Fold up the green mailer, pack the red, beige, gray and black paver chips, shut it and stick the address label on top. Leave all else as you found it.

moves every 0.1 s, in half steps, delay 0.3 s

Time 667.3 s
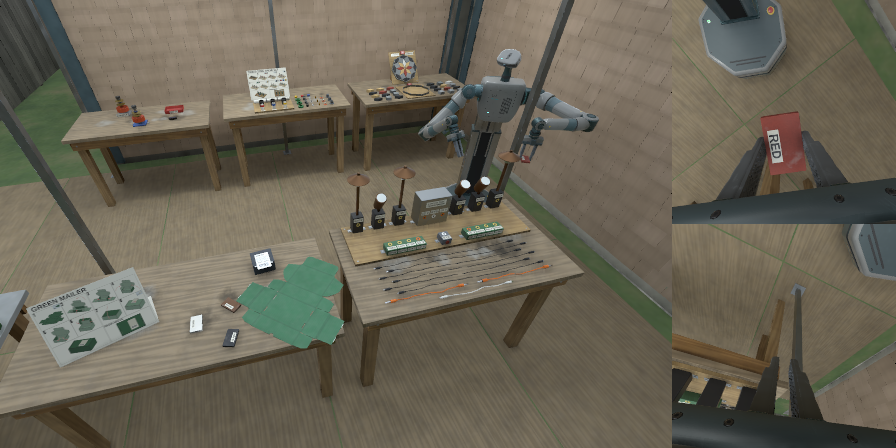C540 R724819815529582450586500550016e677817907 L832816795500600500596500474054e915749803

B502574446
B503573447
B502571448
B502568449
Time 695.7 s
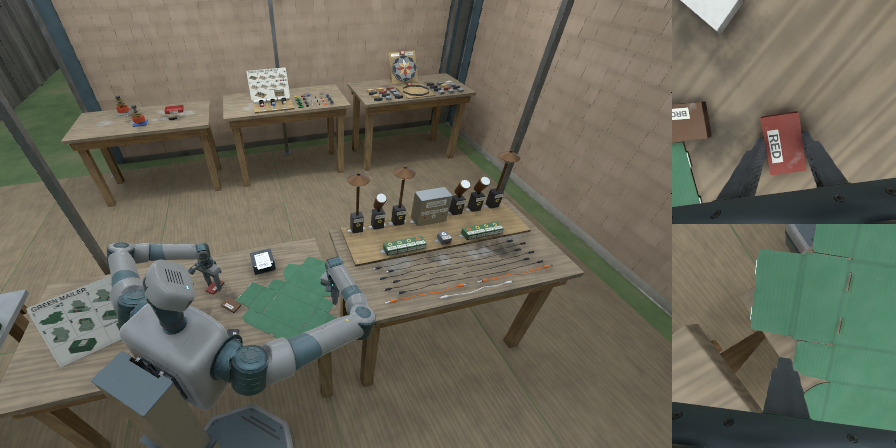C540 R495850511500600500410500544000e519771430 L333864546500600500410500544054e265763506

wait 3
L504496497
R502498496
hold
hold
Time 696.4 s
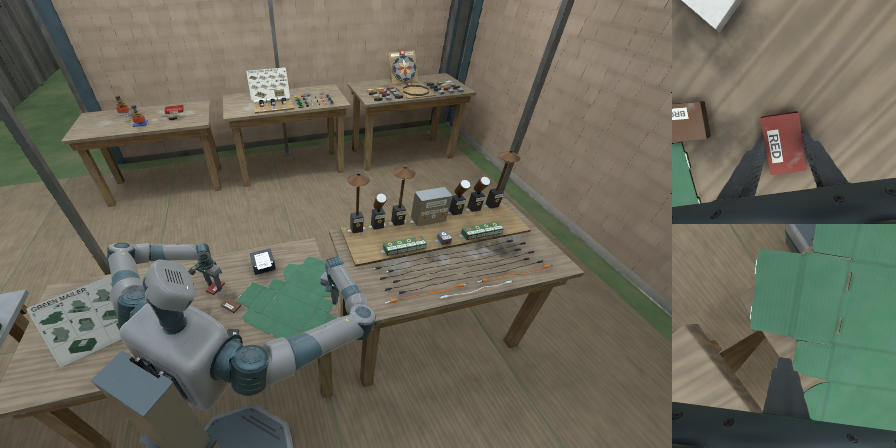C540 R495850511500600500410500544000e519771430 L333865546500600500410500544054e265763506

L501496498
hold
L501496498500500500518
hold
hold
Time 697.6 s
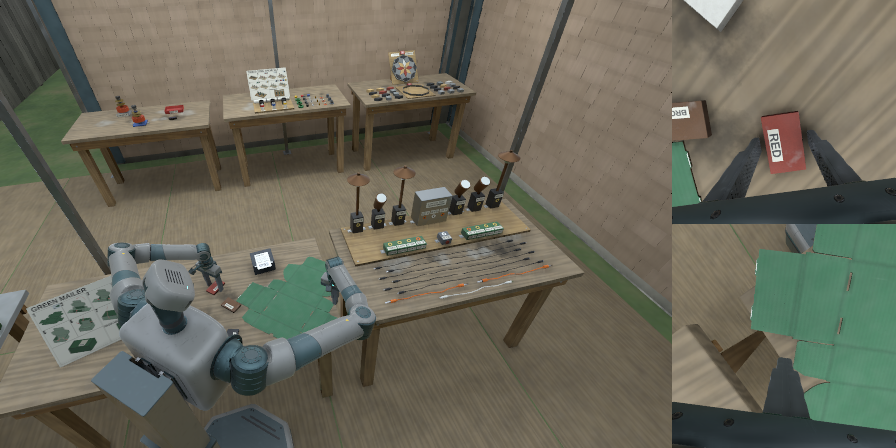C540 R495850511500600500410500544000e519771429 L333865546500600500410500544072e265763506

L612452496e575500550
R501500498 L644474495
L655482496
L655486496
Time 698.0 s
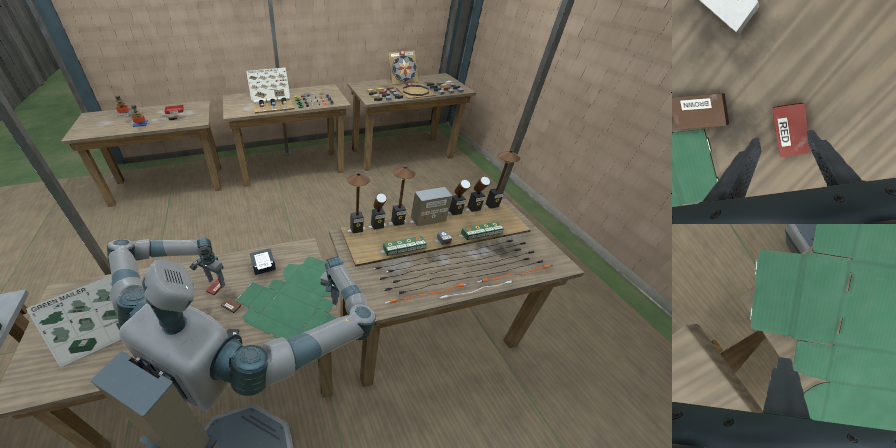C540 R495850511500600500410500544000e519771430 L340855546501600500410501544072e266760507

L654488494
L654490494
L656490495e646516537
L656492495e648510529
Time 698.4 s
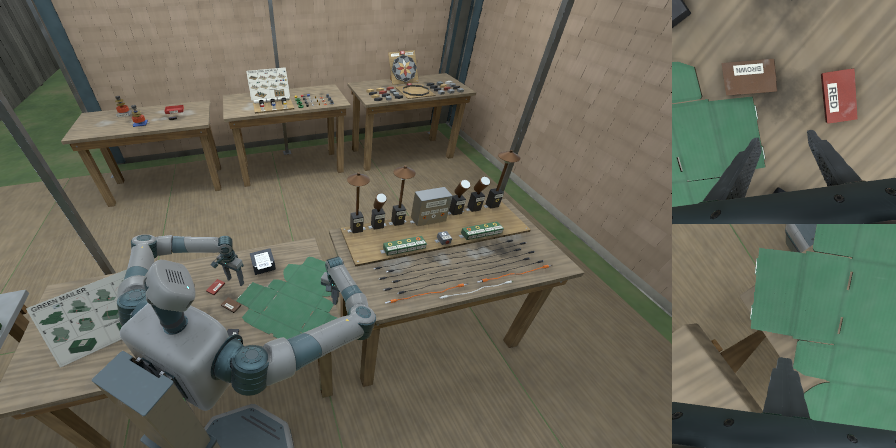C540 R495851511500600500410500544000e519771430 L366852546500600500410500544072e285763518

L655492496
L655494496
L652494494
L641494493
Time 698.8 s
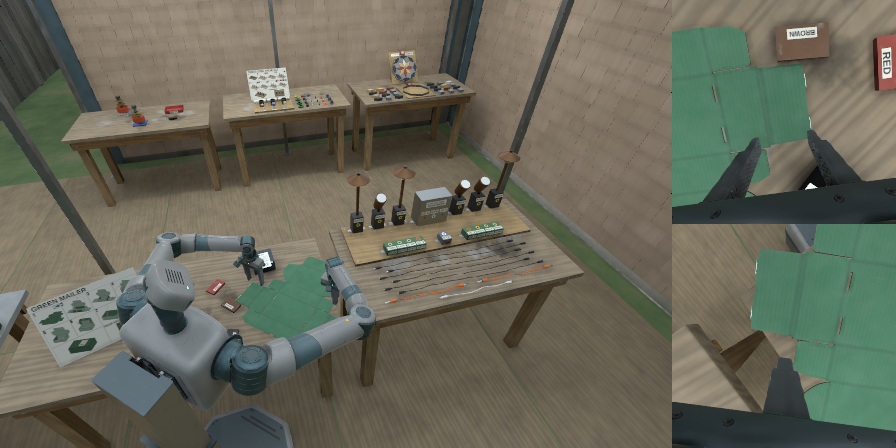C540 R495850511500600500410500544000e519771430 L394851545500600499410500544072e309766525

L621494496
L577496497
L536496497
hold
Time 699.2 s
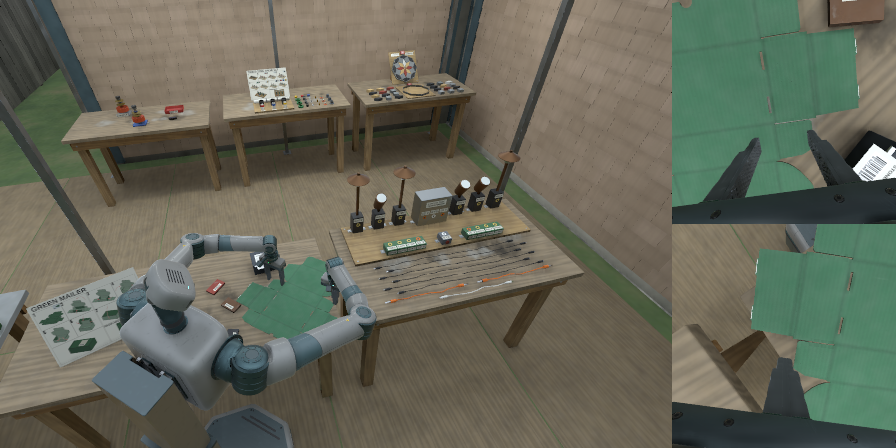C540 R495851511500600500410500544000e519771429 L420850545500600499410500544072e335768526

hold
hold
hold
hold
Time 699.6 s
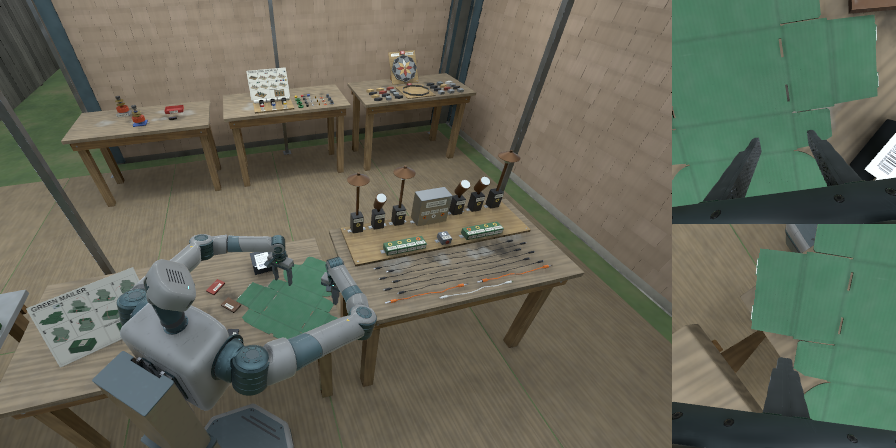C540 R495850511500600500410500544000e519771429 L427850545500600500410500544072e345768524

L496500500
hold
hold
hold
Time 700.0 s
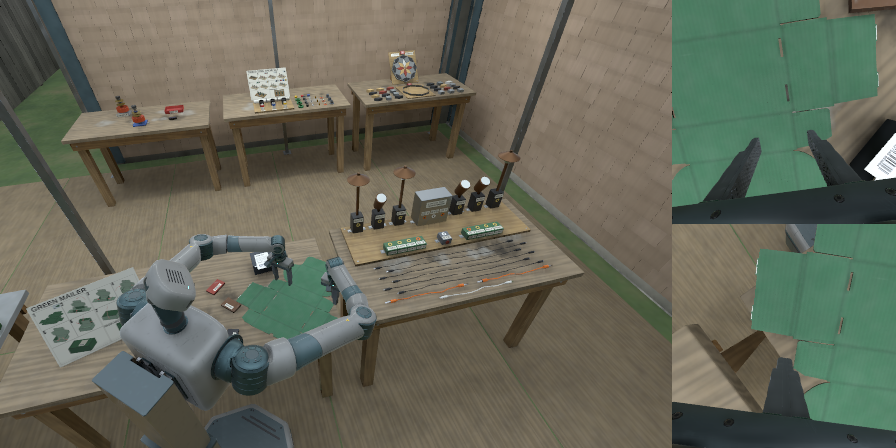C540 R495851511500600500410500544000e519771429 L427850545500600500410500544072e345768524

R498502499 L498502499500500500460e507496499
R497522501 L496522498500500500460
R495546502 L496546500502500501460
R493566501e479530513 L496566500502500501468
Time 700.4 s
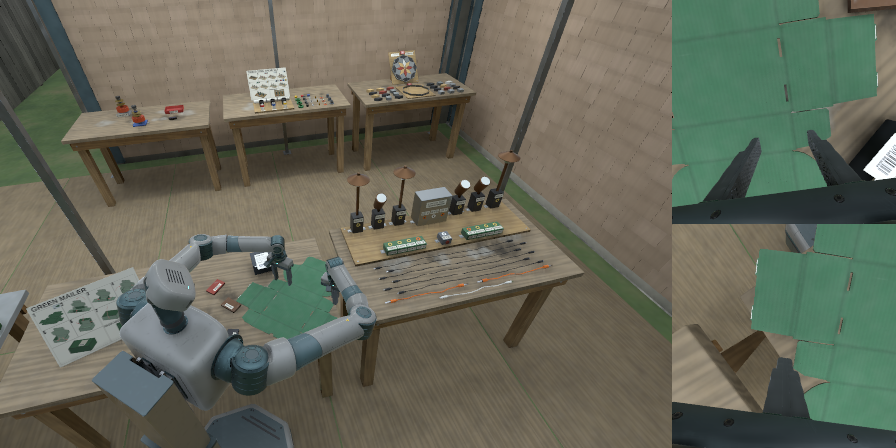C540 R495850511500600500410500544000e519771429 L426850545500600500410500544069e344768524

R492568502 L496568500
R494554503 L498556499
R493538501 L496540498
R489518503 L498522499
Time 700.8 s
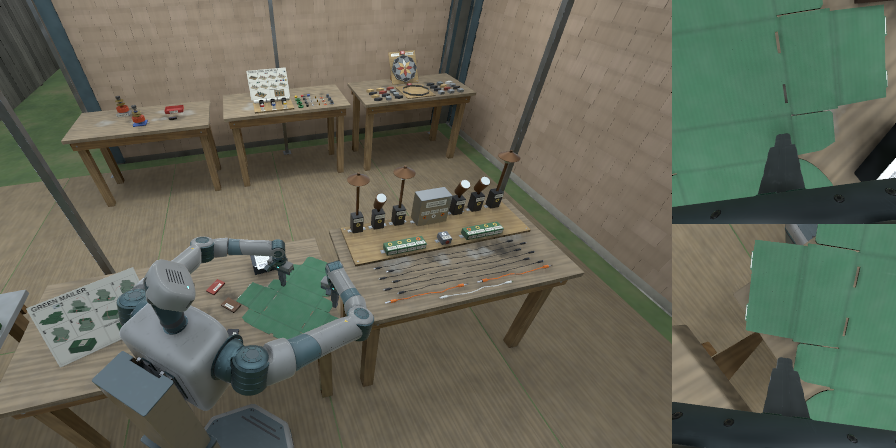C540 R495859511500600500410500544000e517774430 L426859545500600500410500544000e345771523

R484506505
R485500506
hold
R495494502
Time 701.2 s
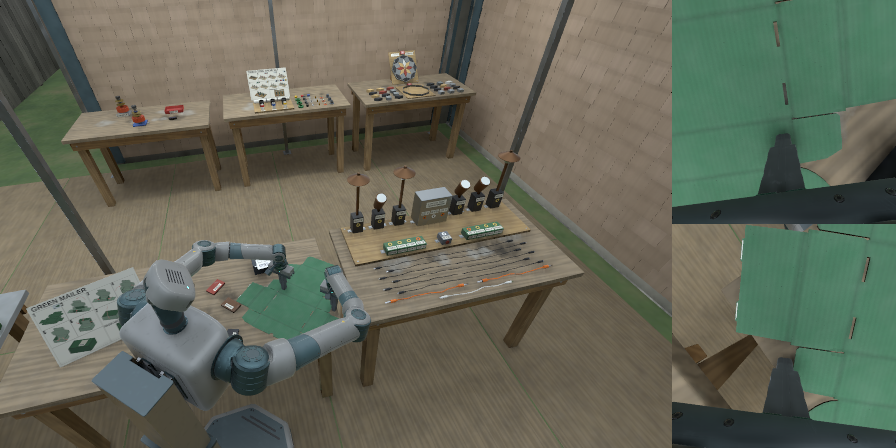C540 R494865512500600500410500544000e515778431 L426865545500600500410500544000e347775522

R495486502
R494476503
R491466504
R484454507
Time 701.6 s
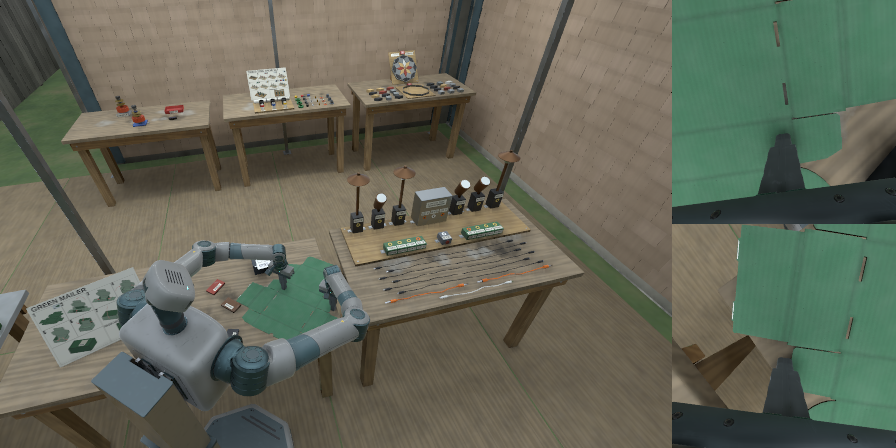C540 R493865512500600500410500544000e514778432 L426865545500600501410500544000e347775522

R475444512
R463438518
R450440525
R435450531e475476541
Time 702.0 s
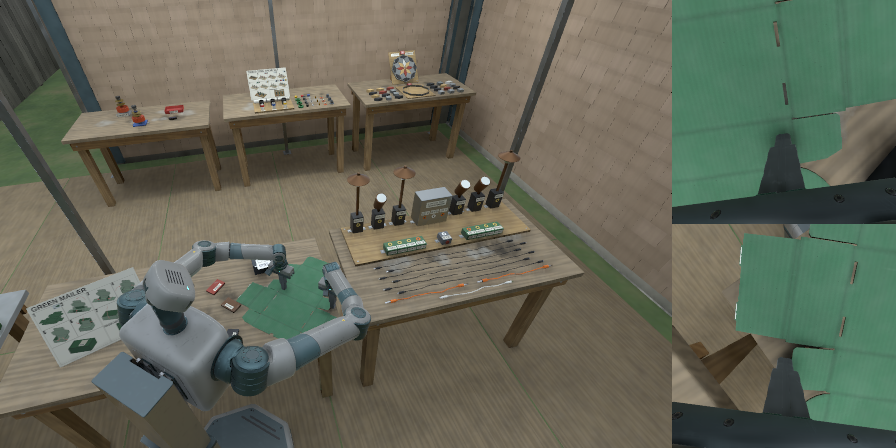C540 R492860513501600500410501544000e515776433 L426865545500600501410499544000e347775522

R425466536
R419492540503500506500
R420514538505500512500
R426530535510500519500
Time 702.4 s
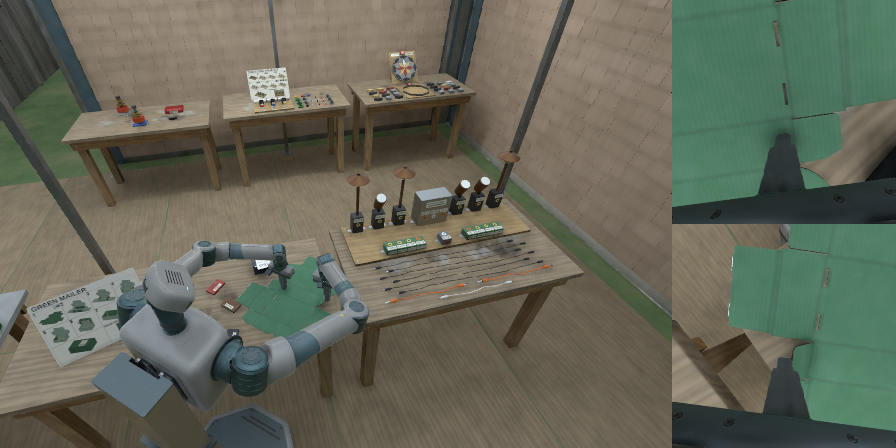C540 R484849517501600500410501544000e513772437 L426865545500600501410499544000e347775522

R435540531513500523500
R447550526513500521500
R460554519510500519500 L496506498
R474546511507500513500 L496494498
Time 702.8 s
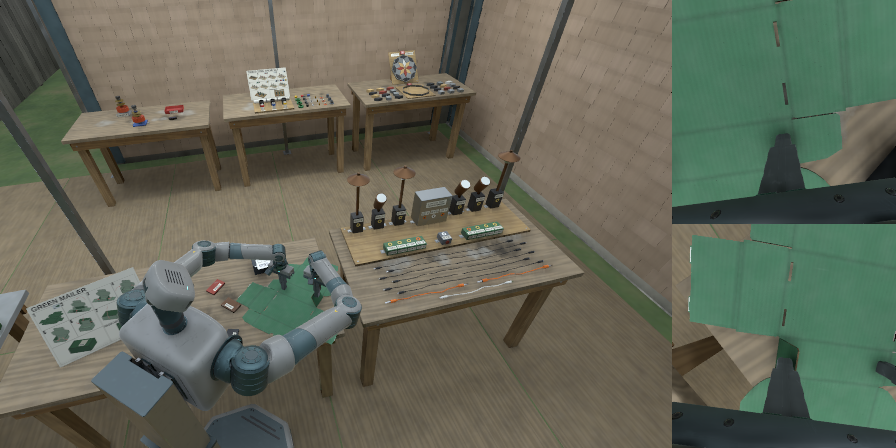C540 R470852523493600503411492544000e507774443 L426865545500600500410500544000e347775522

R485536506504500509500 L487482502
R493522501 L443474525e454480513
R496512498 L392472550e412476518
L368490562e397484514
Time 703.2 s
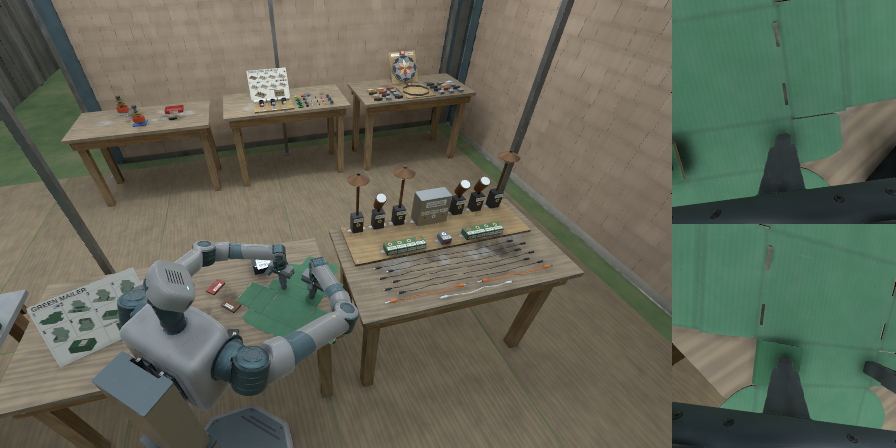C540 R464861527483598508412481543000e504781442 L426864545500600500410500544000e347775522

R496506498 L378512556e415500506
L423524535
L469524515
L501516498
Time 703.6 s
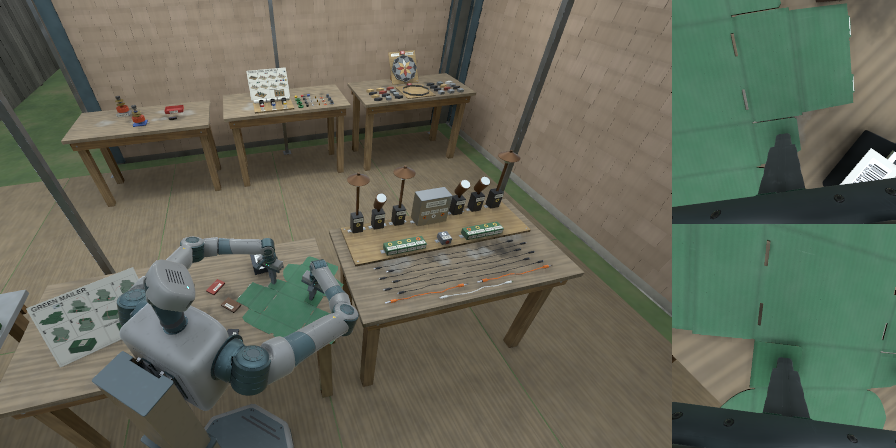C540 R464863527481598509412479543000e503783441 L409861553500600501410500544000e334772525

L514508492
hold
L508500493
L505494496
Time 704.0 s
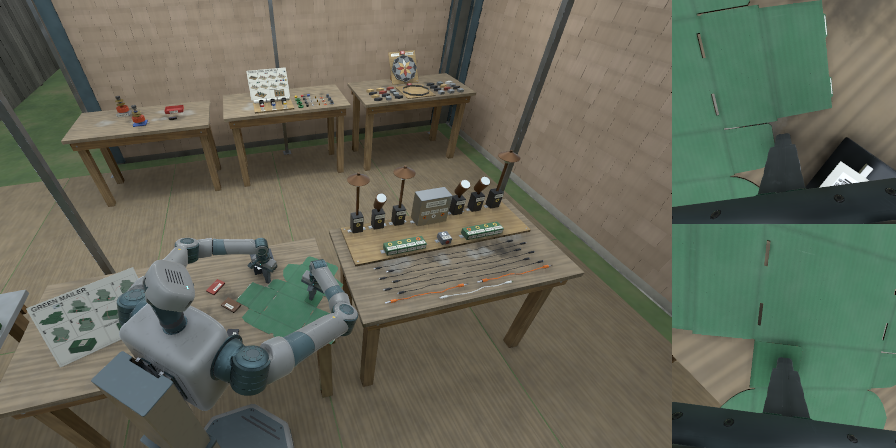C540 R464863527482598509412479543000e503783441 L403865557500600500410500544000e327773524

L505488496
L505478496
L506468494
L514454492
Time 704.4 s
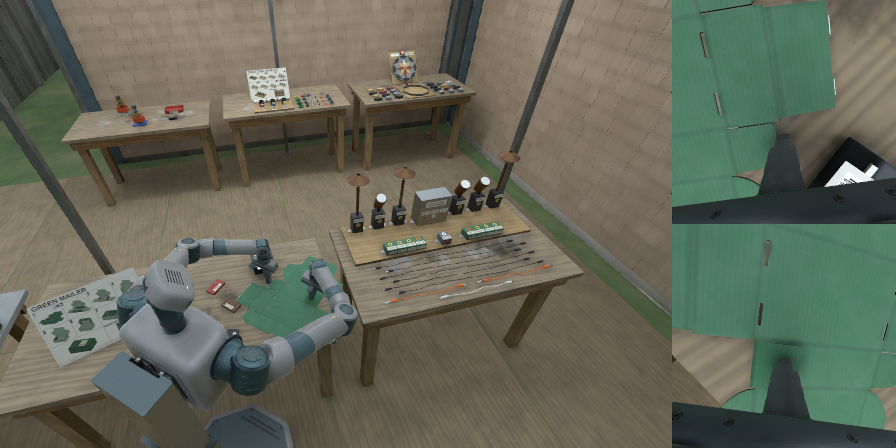C540 R464863527482598509412480543000e503783441 L404865556500600501410499544000e328773524

L521444487
L536436481
L548440474
L563450469e550478505
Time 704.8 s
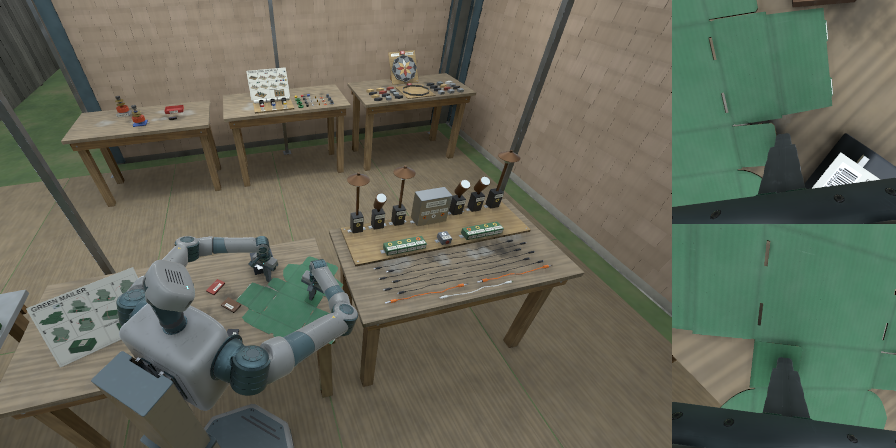C540 R464863527482598509412480543000e503783441 L404861556499600501410499544000e328771525

L573466463e559486501
L580492459497502494500e559502496
L580514459493502487500
L571530462490500481500
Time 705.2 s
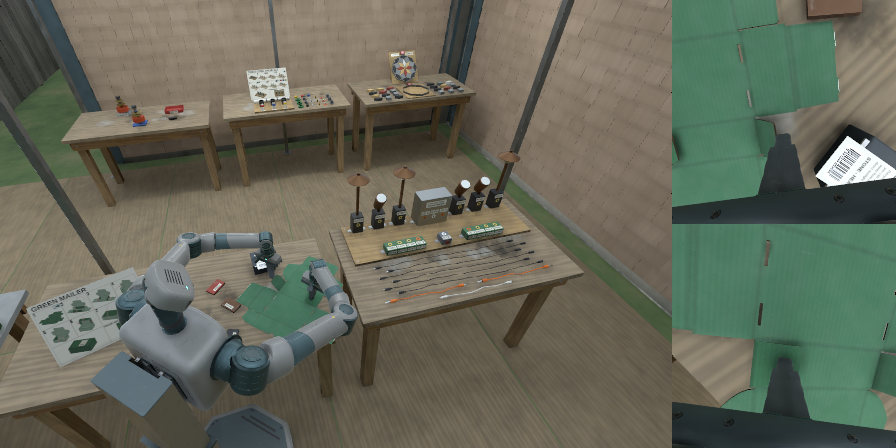C540 R464863527482598509412480543000e503783441 L411850553499600501410499544000e332767526

L562540466489500478500
L552550472489500478500
L539552478492500482500
L524546486494500485500
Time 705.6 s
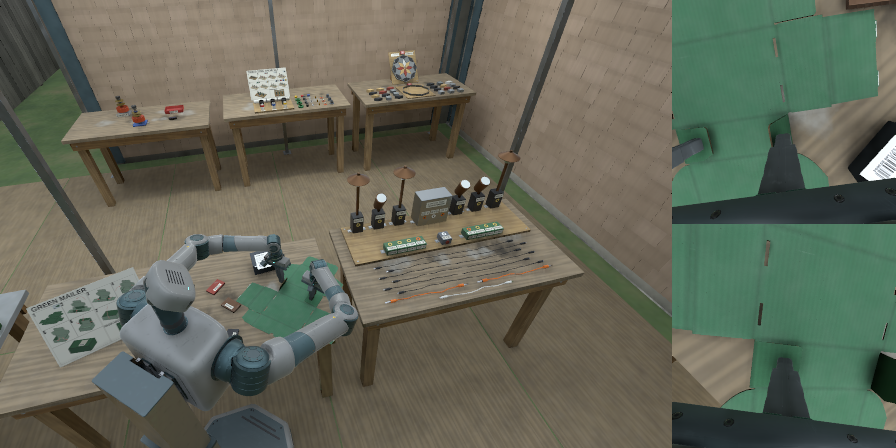C540 R464863527481598509412479543000e503783441 L426852545507600497411507544000e340769525

L514534492496500491500
L507520495498500495500
hold
hold
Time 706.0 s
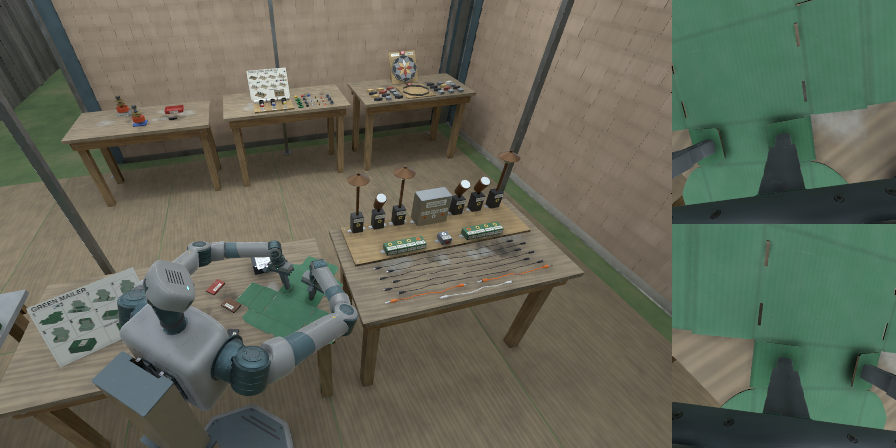C540 R464863527481598509412479543000e503783441 L432861542517598492412519544000e341776522

hold
R505482496498500495500 L493480501503500504500
R514458492495500488500e503466515 L483460506506498510500
R531436485492500482500 L466440516508498518500
R548428476489498478500 L449434522511500522500e502444517
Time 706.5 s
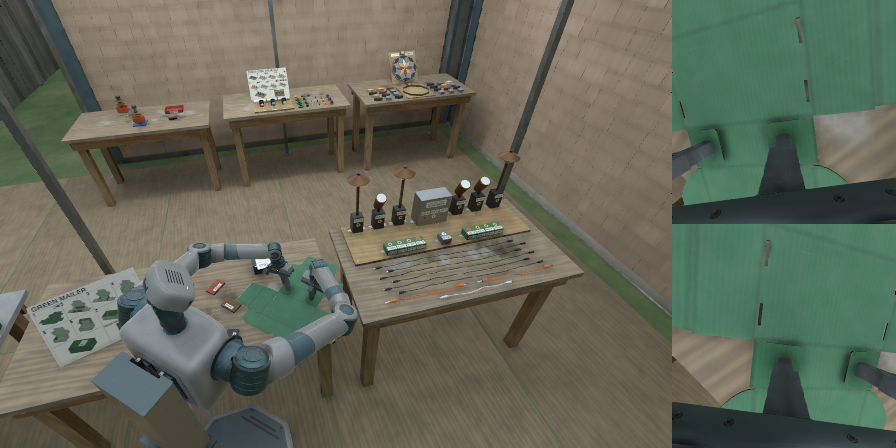C540 R464863527482598509412479543000e503783441 L433863542518598491412520544000e341779522

R562440466487500477500 L433440530511500522500e495448518
R573454455489500478500 L421454532511500522500e476454514
R571478434 L405478514
R561496410 L390496492
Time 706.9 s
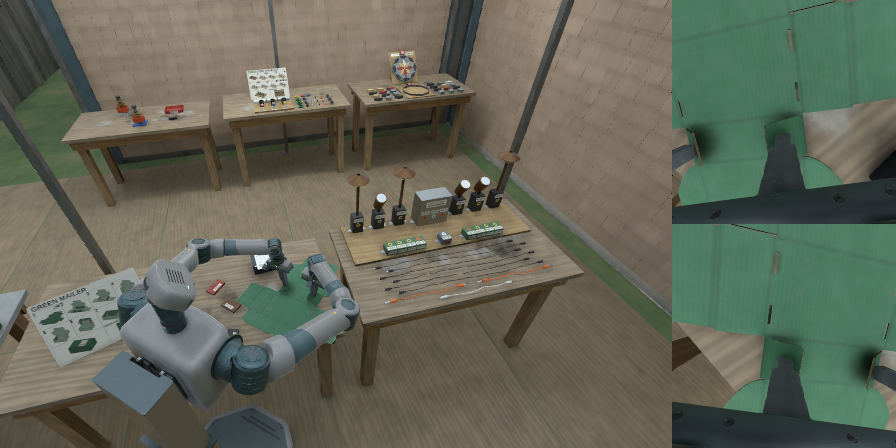C540 R468855525490599505411489544000e505776443 L428855544510599496411511544000e341772524

R554510390 L381510476
R550512384 L379512467
R550514384e564500405 L379514467
R552516385 L378516469499500502500
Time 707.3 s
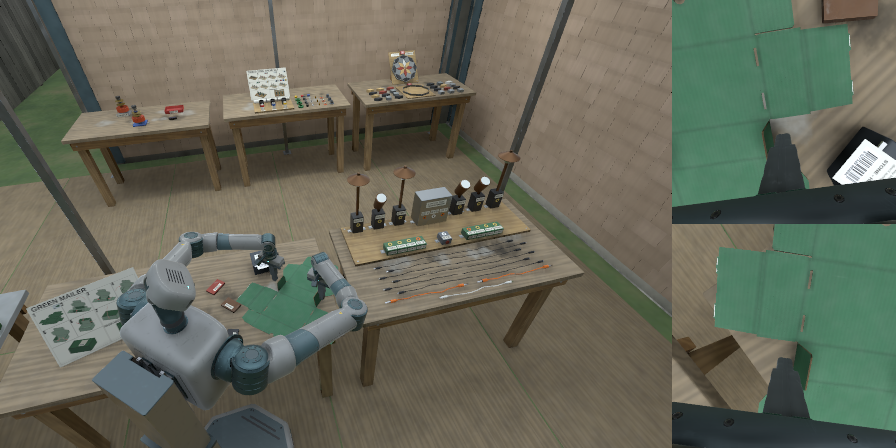C540 R480850515500600501410500544000e513772436 L413850547500600500410500544000e331766526

R554524393 L383524477e400498482
R559534405 L390534488
R566550422 L400550504
R569562442 L411562517
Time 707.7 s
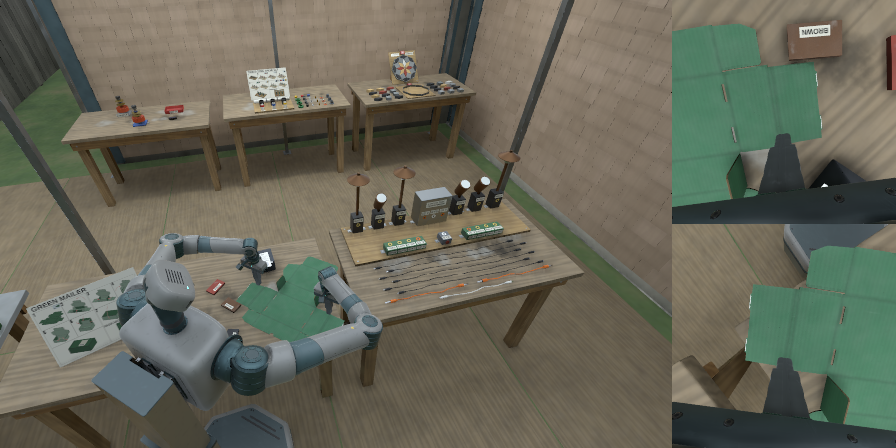C540 R488852498500600501410500544000e526772418 L394852543500600501410500544000e310767524

R549556465498500499500 L442556518
R522540485 L475540509
R496520500 L501520498
R485506506 L512506491
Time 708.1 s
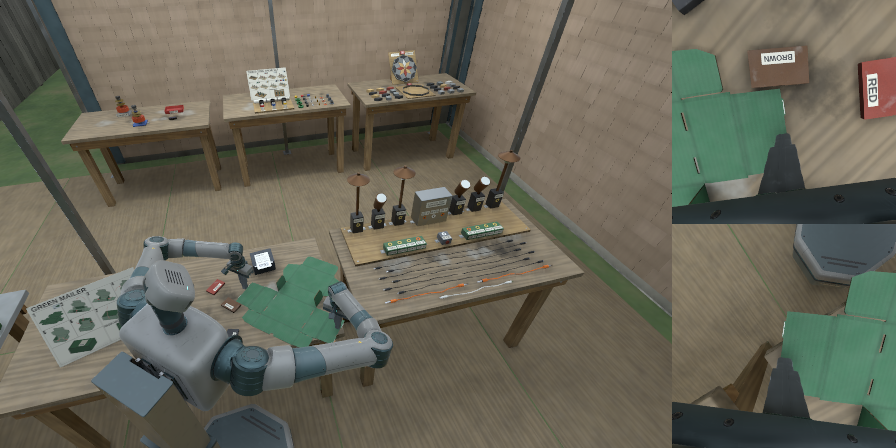C540 R500860481500600501410500544000e532774403 L374860542500600500410500544000e295768520

R486500504 L512500491
hold
R496494500 L505496496
R496488500 L505490496
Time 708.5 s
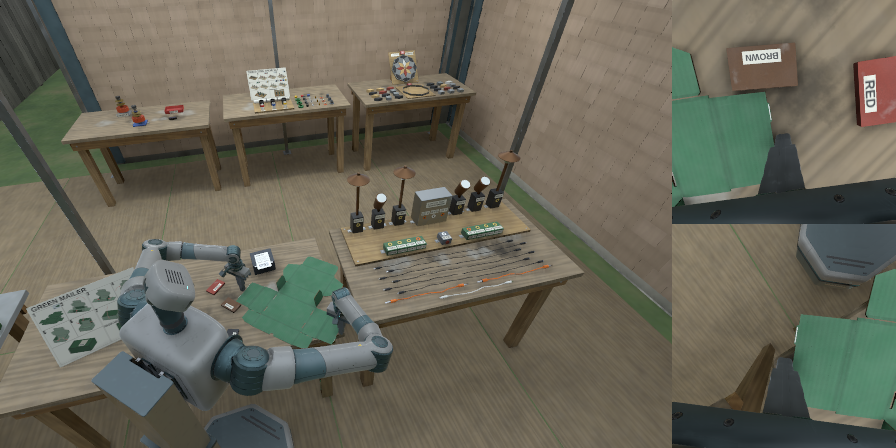C540 R502865479500600500410500544000e532776402 L371865543500600500410500544000e294770519

R496480500 L506480494
R495470502 L507470495
R489460503 L511458492
R483450506 L516450491
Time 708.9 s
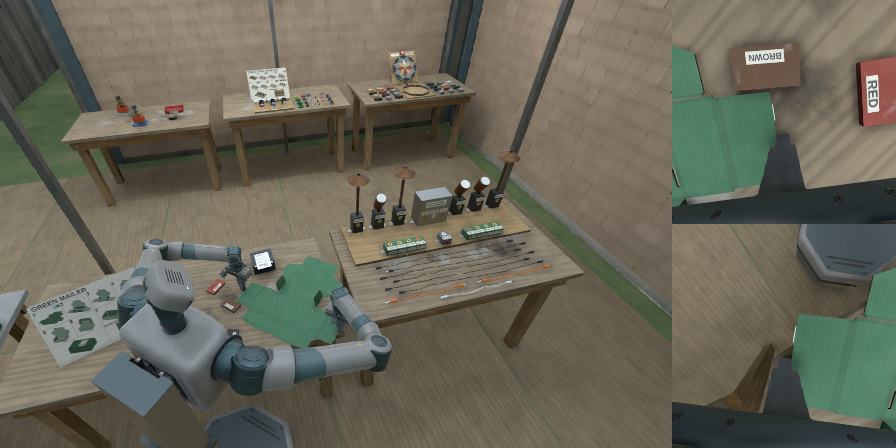C540 R502865480501600500410501544000e531776403 L371865543499600500410499544000e294770519

R473442512e500474521 L528442486e514474512
R460438519 L540438481
R448442524 L551442473
R445454525 L554454473
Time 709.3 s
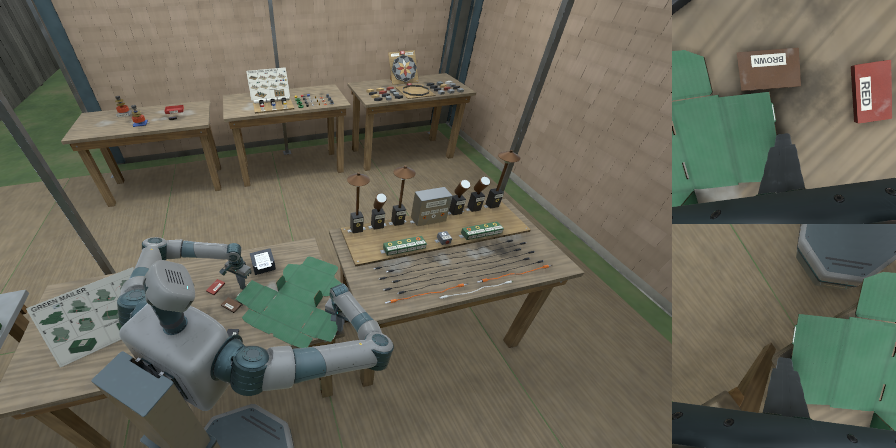C540 R501859480501600500410501544000e532774403 L372859542499600501410499544000e294768520

R475482512 L526482487
R513510493 L488508505
R542530478 L457528520
R547532469 L447530514
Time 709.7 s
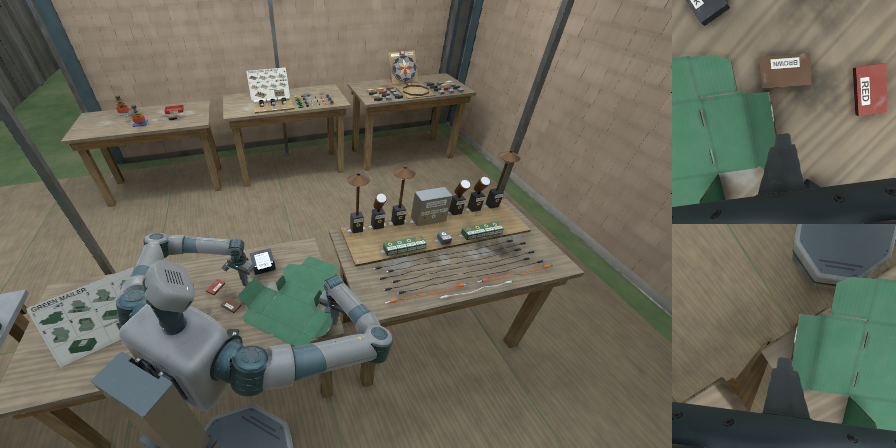C540 R496850483501600500410501544000e531770408 L378850540499600501410498544000e298764522

R520516456 L454514472
R488498443 L466496424e462498486
R456490439 L504488393e489500496
R444492440 L537494388
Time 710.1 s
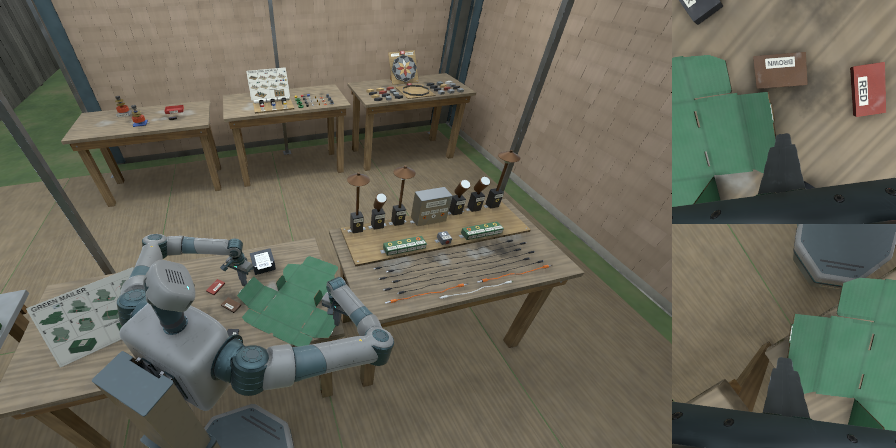C540 R498852482500600500410501544000e533771404 L376852541499600500410499544000e294765521

R436500451 L572504391
R433506461e494512506 L587512395
R424512467e490516518 L595514397
R421514470 L595514397
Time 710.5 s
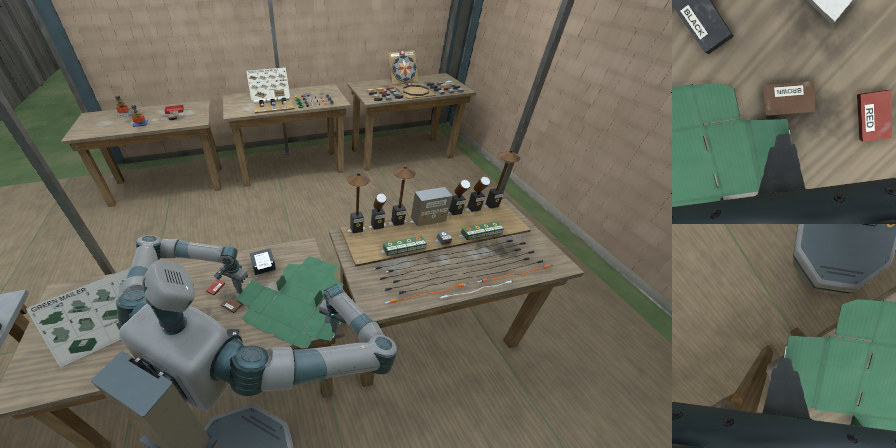C540 R494852471501600501410500544000e535771398 L373852526500600501410500544000e291765519

R418516471 L594512396
R423516474 L589512401e613538503
R447510480 L561508431
R472504489 L531504465
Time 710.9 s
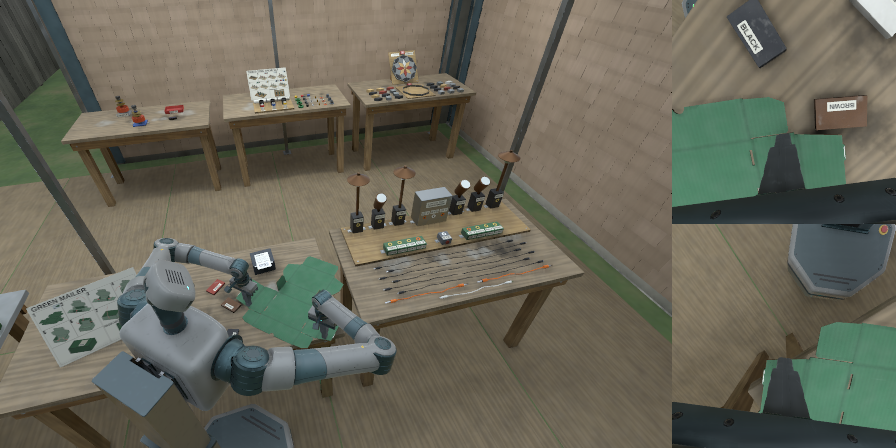C540 R482854465500600500410500544000e533774399 L389854509499600501410499544000e307772522

hold
hold
hold
hold
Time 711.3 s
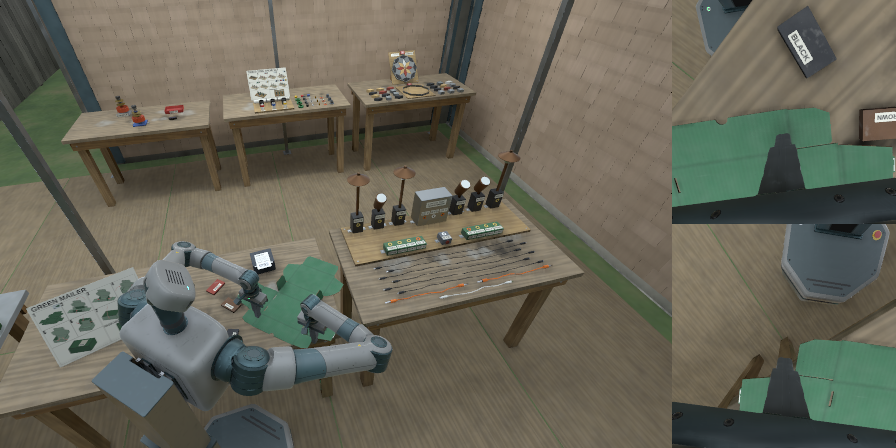C540 R472856462500600500410500544000e531777402 L401856496499600501410499544000e322777523

hold
R497500501
hold
hold
R498498499
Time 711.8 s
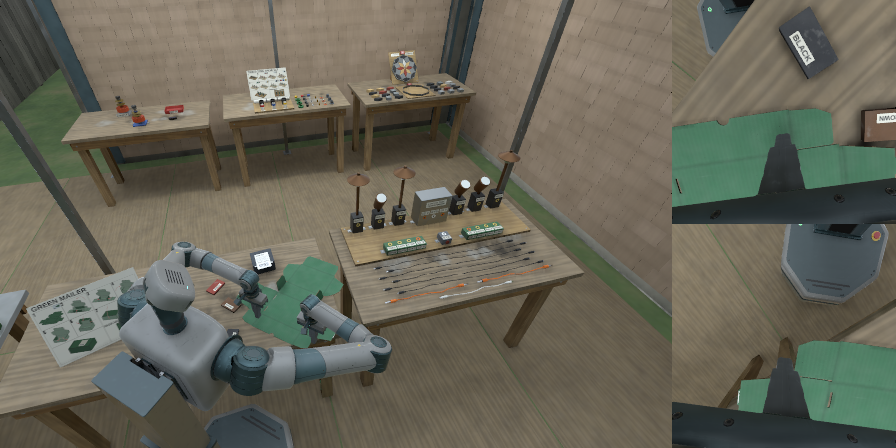C540 R471856462500600500410500544000e531778402 L401856495500600500410500544000e322778523

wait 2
R495524502 L501524498
R492548502 L501548498
R491554504 L501556498
R492540502 L500544500
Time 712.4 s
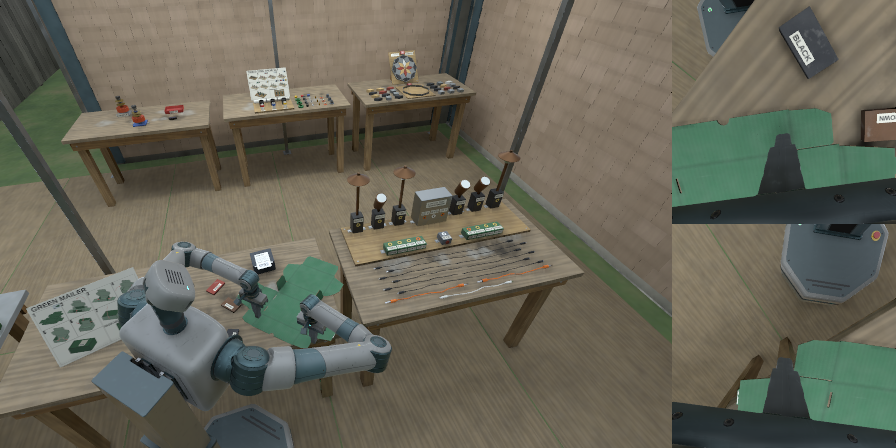C540 R471857462500600500410500544000e531778403 L401856495500600500410500544000e322778523

R488520505 L498524499
R484508505
R485502506
R491498504
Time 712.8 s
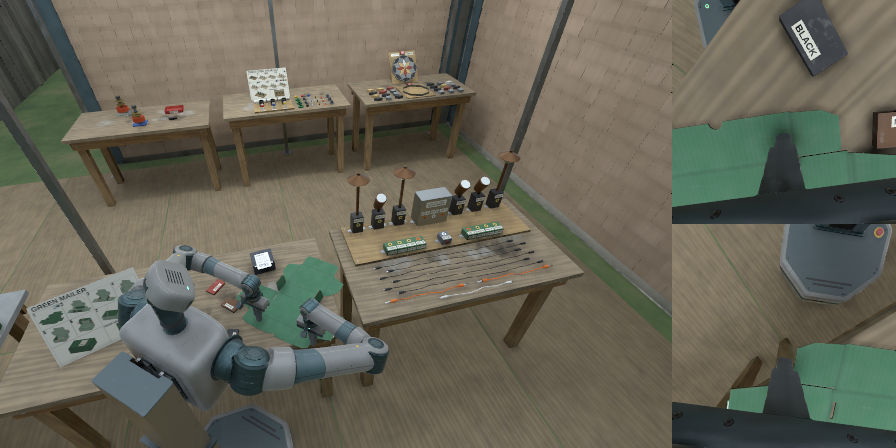C540 R470864463500600500410500544000e529782403 L402864495499600500410500544000e323782521

R494492503
R494486503
R494476503
R491466504
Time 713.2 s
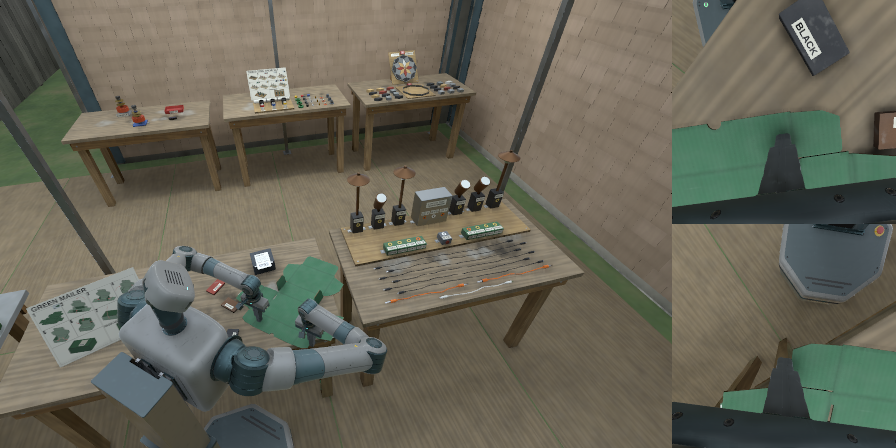C540 R469866463501600500410501544000e528783405 L402865495500600501410499544000e322782521

R484454507
R475444512
R463438518e494476540
R451440523
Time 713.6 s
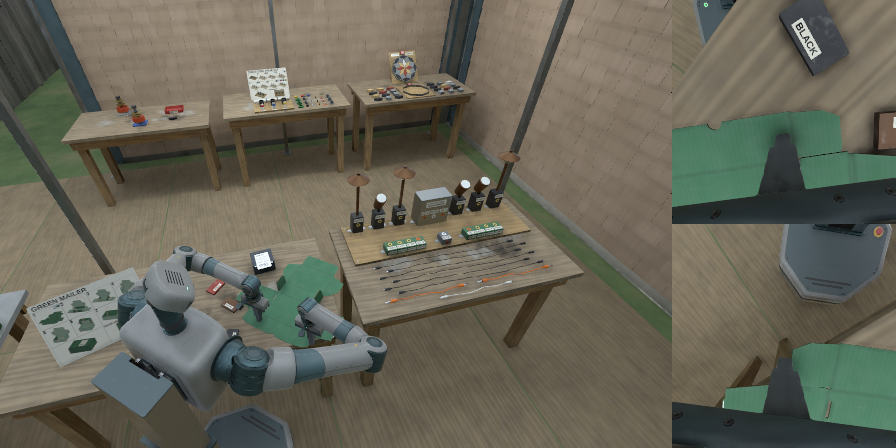C540 R468863463501600500410501544000e528782405 L402865495499600501410499544000e323782521

R435450531
R425466536
R421490536503500506500
R422510537507500513500
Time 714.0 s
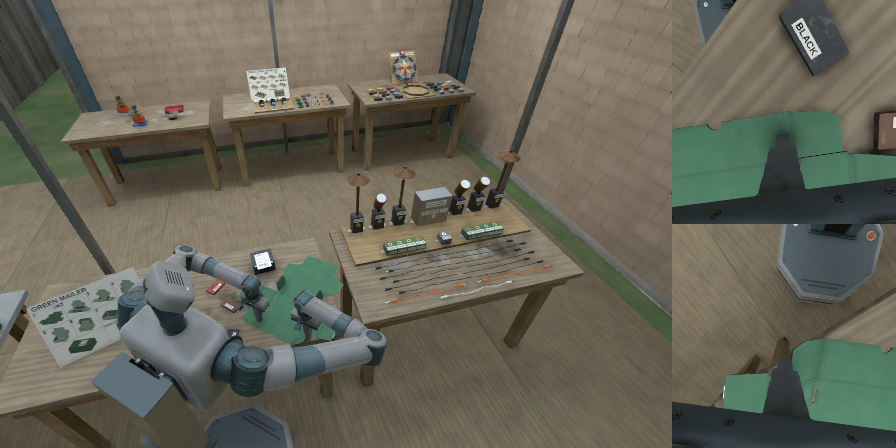C540 R465854465501600500410501544000e527778411 L402865495499600501410499544000e323782521

R427530533510500519500
R433542530511500522500
R448550524511500522500
R460552519510500519500 L499506497
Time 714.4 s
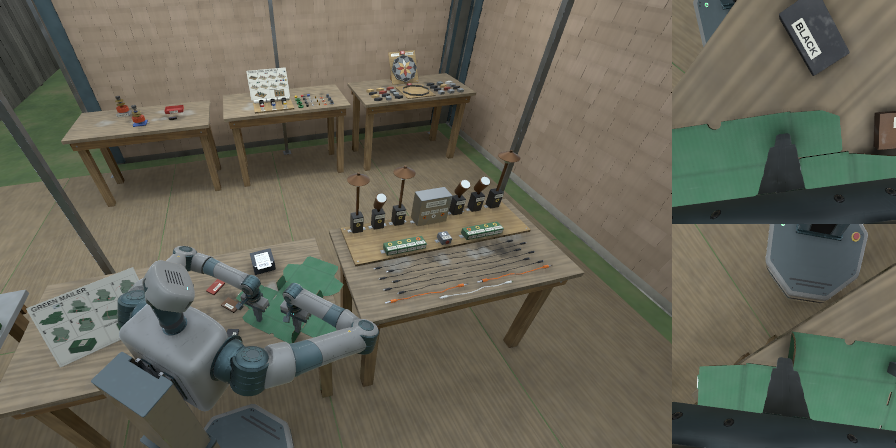C540 R453849471499600501410499544000e521781421 L402865495500600500410500544000e323783521

R474546511508500514500e494528483 L499494497
R485536506 L490482501
R493522501503500504500 L443474525
R496514498 L391474549e381456501
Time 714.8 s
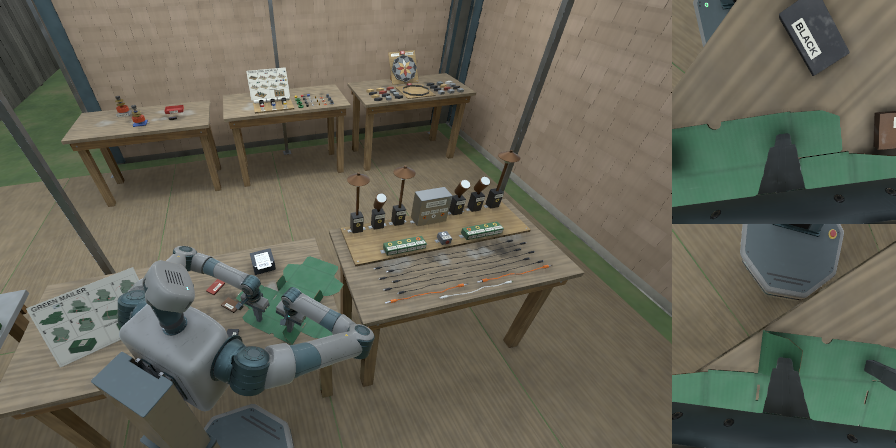C540 R442857476487599506411485543000e518788420 L402865495500600500410500544000e322782521

R496508498 L366492561e359456491
R496506498500500500500 L379512554e374468483
L423524535
L468526517
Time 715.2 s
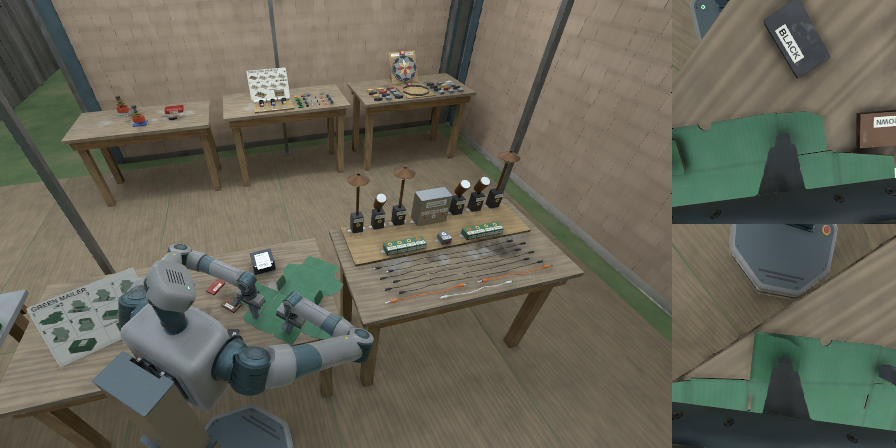C540 R440863478481598509412479543000e517791418 L394862499500600500410499544000e313779521

L502516501
L514506492
L514500492
hold
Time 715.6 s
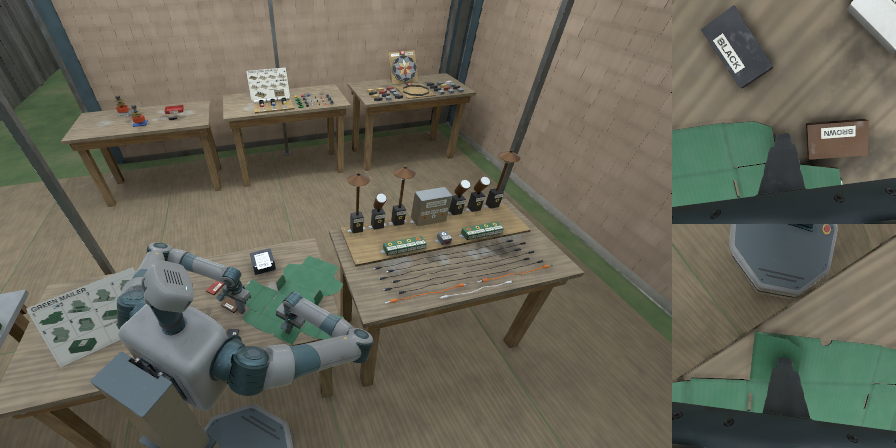C540 R439863478482598509412480543000e517791418 L378864507500600500410500544000e297775519

L505494496
L505488496
L505478496
L507468495
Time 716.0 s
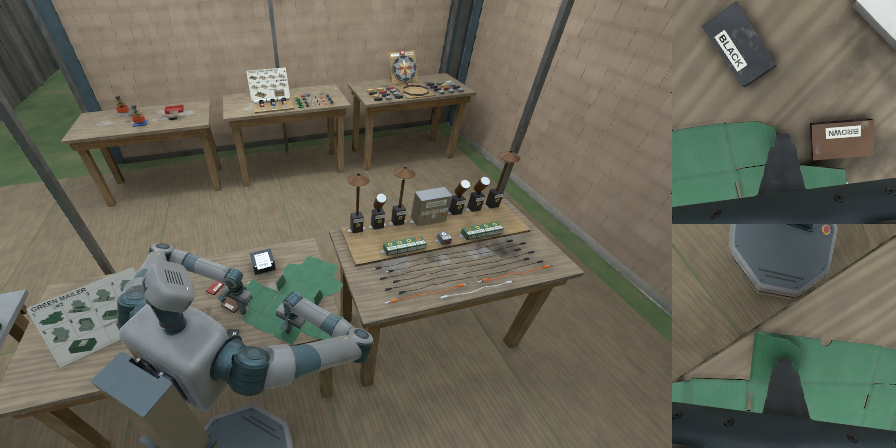C540 R439863478482598509412479543000e517791418 L380865506499600500410499544000e299776519

L514454492
L523444487
L536438481
L548440474
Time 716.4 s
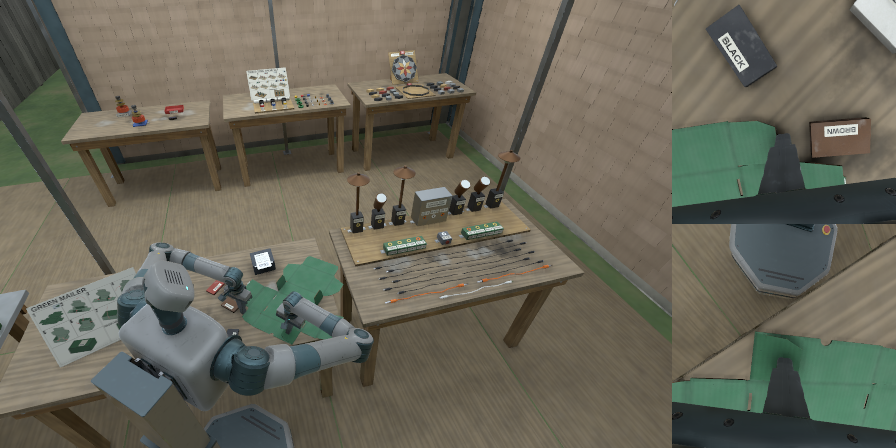C540 R439863478482598509412480543000e517791418 L380863506499600501410499544000e299775519

L563452469e565486520
L573468463499500497500
L579492461497500494500
L577510460495500488500
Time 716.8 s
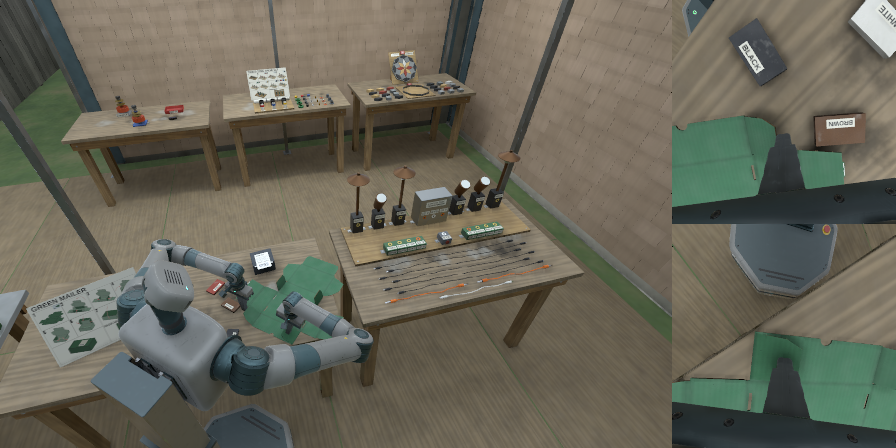C540 R439863478482598509412480543000e517791418 L384853504499600501410499544000e303772522

L570528463492500482500
L564540467490500476500
L551550473489500478500
L539554478490500481500
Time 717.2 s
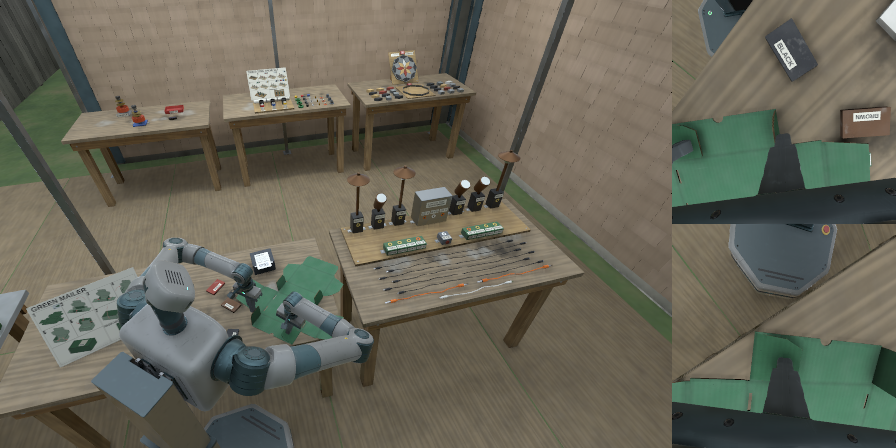C540 R439863478481598509412479543000e517791418 L397850498502600499410502544000e315773524

L526548487493500484500
L514536492
L505520496498500495500
hold
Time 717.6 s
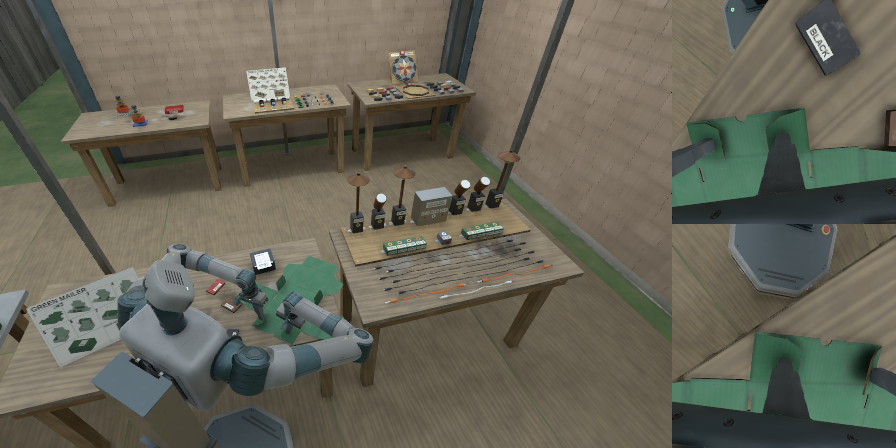C540 R439863478481598509412479543000e517791418 L407858493514599493411516543000e317781521

hold
hold
R505482496498500495500 L492480502502500505500e509480509
R512460491495500488500 L483460506505500512500
